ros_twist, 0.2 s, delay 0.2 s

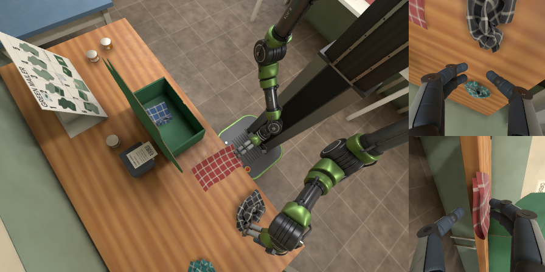R 339 -2 -7, 98 0 -21, 21 0 98, 45, tips 0 -31 145, 12 30 147, -12 30 147. L 562 278 151, 26 -17 -95, -22 95 -23, 33, tips 0 26 146, 12 -24 147, -12 -25 147. Base. Camera 705 8 934, -28 -19 -94, -79 60 12

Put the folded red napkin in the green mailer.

right_twist: {linear: {x: 0.003, y: 0.002, z: 0.007}, angular: {x: 0.00, y: 0.00, z: 0.00}}
right_gripper: {position: 0.038}
right_thumb: {thumb_x: 0.000, thumb_y: 0.006, thumb_z: 0.000}
right_index: {index_x: 0.000, index_y: -0.011, index_z: 0.000}
right_middle: {middle_x: 0.000, middle_y: -0.010, middle_z: 0.000}
left_twist: {linear: {x: 0.000, y: 0.000, z: 0.000}, angular: {x: 0.00, y: 0.00, z: 0.00}}
left_gripper: {position: 0.033}
left_thumb: {thumb_x: 0.000, thumb_y: 0.000, thumb_z: 0.000}
left_index: {index_x: 0.000, index_y: 0.000, index_z: 0.000}
left_middle: {middle_x: 0.000, middle_y: 0.000, middle_z: 0.000}
cmd_vel: {linear: {x: 0.000, y: 0.000}, angular: {z: 0.00}}
